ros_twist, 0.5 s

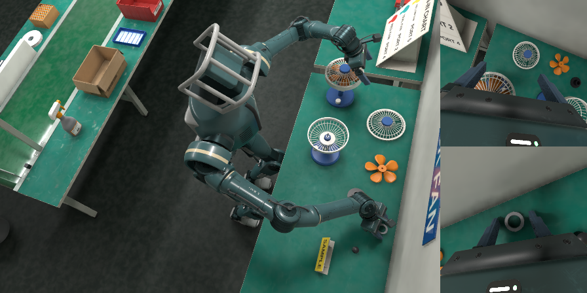R 678 -178 20, 50 -8 -86, -18 -98 -1, 62. L 489 348 275, 50 6 -86, 11 -99 0, 110. Base. Camera 466 -595 1463, -32 36 -88, 92 34 -20

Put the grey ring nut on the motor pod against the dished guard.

right_twist: {linear: {x: 0.000, y: 0.000, z: -0.001}, angular: {x: 0.00, y: -0.01, z: 0.00}}
right_gripper: {position: 0.027}
left_twist: {linear: {x: 0.000, y: 0.000, z: 0.000}, angular: {x: 0.00, y: 0.00, z: 0.00}}
left_gripper: {position: 0.110}
cmd_vel: {linear: {x: 0.000, y: 0.000}, angular: {z: 0.000}}
